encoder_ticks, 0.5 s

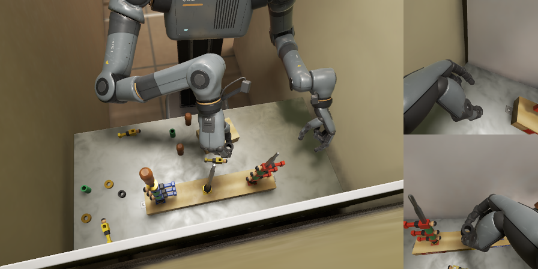R joints 44 29 -41 124 27 -103 95, 535 4 312, 6 41 -91, 94 -33 -9, 10, tips 17 26 123, 25 61 125, 6 45 63, -14 43 57. L joints -18 22 1 132 10 -71 74, 481 337 151, 38 -43 -82, -63 -77 11, 32, tips 17 -13 123, 27 -80 125, 6 -44 75, -13 -40 66. Torso joints 615. Camera 770 -117 949, -40 8 -91, 10 99 4
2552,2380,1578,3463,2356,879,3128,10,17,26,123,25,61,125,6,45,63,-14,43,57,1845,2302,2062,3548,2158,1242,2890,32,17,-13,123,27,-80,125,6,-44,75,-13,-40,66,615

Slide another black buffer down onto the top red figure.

2735,2291,1592,3265,2471,947,3011,0,20,41,120,24,46,119,6,44,64,-13,43,57,1844,2302,2062,3549,2159,1241,2890,32,17,-13,123,26,-80,125,6,-44,75,-13,-40,66,615
